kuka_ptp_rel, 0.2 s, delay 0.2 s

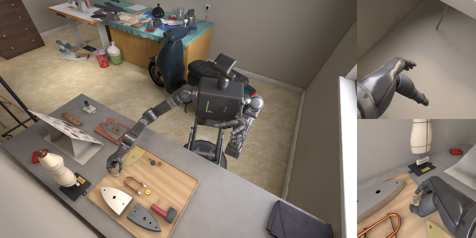R joints 20 49 5 90 23 -63 82, 558 -561 57, 58 20 -79, 33 -94 0, 21, tips 15 22 124, 15 72 125, 7 43 74, -10 40 66, -22 39 59. L joints 50 -12 -19 132 -2 -63 77, 462 1 508, 53 -83 16, -69 -54 -49, 96, tips 15 12 123, 21 -106 124, 4 -106 125, -13 -107 122, -28 -104 102. Torso joints 246. Base. Camera 967 -115 1088, -66 -11 -74, -20 98 3

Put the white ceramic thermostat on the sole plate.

R: PTP_REL {A1 -0.64, A2 -0.59, A3 -0.02, A4 -0.82, A5 -0.50, A6 1.38, A7 -0.06}
R: GRIP(20.8)
